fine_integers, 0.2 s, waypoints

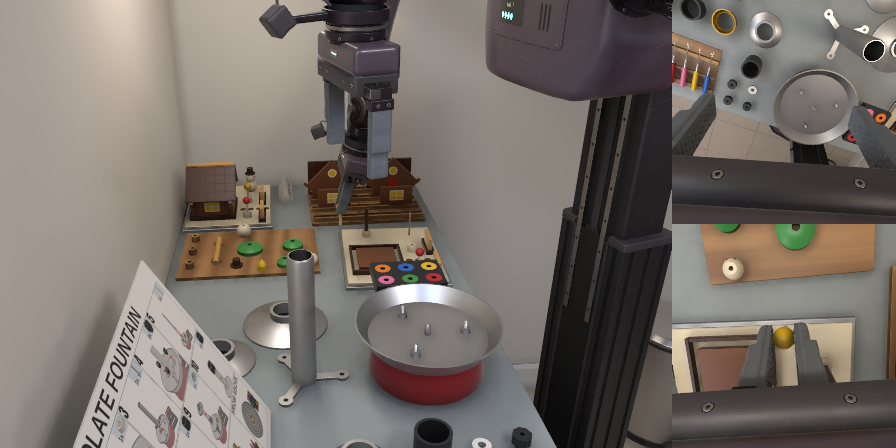R 285 -351 110, 25 -7 -97, -27 -96 0, 16. L 473 169 427, 0 0 -100, 0 -100 0, 110. Base. Camera 741 804 665, -32 -84 -43, -93 36 0
28461,-35087,11048,30520,-4226,3997,1589,47343,16939,42690,-31402,0,29,11000,0,0,0

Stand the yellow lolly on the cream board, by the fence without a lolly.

23110,-31988,10887,30529,-4205,4012,1113,47335,16917,42699,-31416,2,31,11000,-20,-1,-1
